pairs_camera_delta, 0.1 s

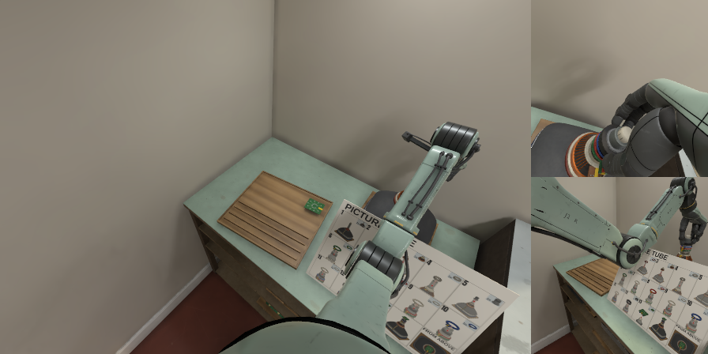R 513 13 759, -1 68 74, 84 -39 38, 44, tips 19 24 149, 31 87 150, 8 87 150, -13 51 68. Base. Camera 819, 0 -69 -72

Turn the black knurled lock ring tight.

position x=+0 y=-1 z=+1 rotation rx=-1.0 ry=+14.5 rz=+15.2 grip=-15 thumb thumb_x=+2 thumb_y=+18 thumb_z=-3 index index_x=-1 index_y=-9 index_z=-2 middle middle_x=+0 middle_y=-9 middle_z=-2 ring ring_x=+0 ring_y=+1 ring_z=+0 | base forward=+0 left=+0 turn_left=+0.0
